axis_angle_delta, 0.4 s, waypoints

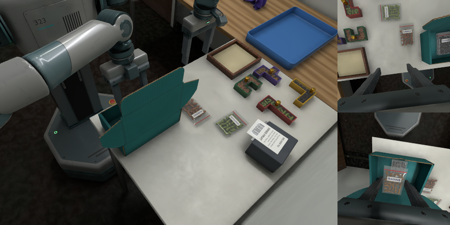R 484 55 128, 26 -1 -97, 0 100 -1, 75. L 440 353 149, 0 0 -100, 0 -100 0, 91. Base. Camera 887 -173 747, -42 39 -82, 62 78 6

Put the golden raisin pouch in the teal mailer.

right position: 0.5 1.7 -0.7; rotation: 0.91 -0.39 -0.12 0.6; gripper: 7.3
left position: 0.0 -0.1 0.0
